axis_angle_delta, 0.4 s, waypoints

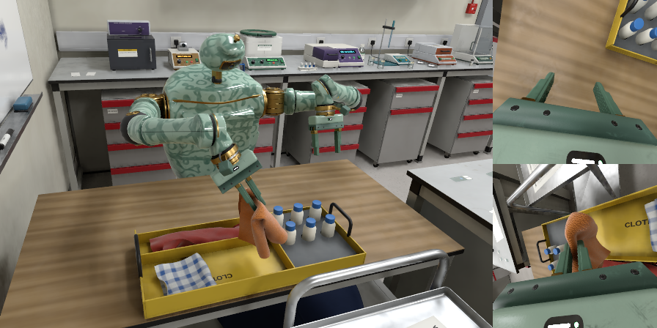R 746 -75 993, 35 47 -81, 2 -87 -50, 11. L 463 301 965, 34 0 -94, 2 -100 1, 75. Base. Camera 1417 -383 1462, -83 34 -44, 36 93 5

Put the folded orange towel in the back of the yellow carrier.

right position: 1.5 1.1 -1.7; rotation: 1.00 -0.02 0.03 5.2; gripper: 0.9
left position: 0.0 0.0 0.0
base: 0.0 0.0 0.0
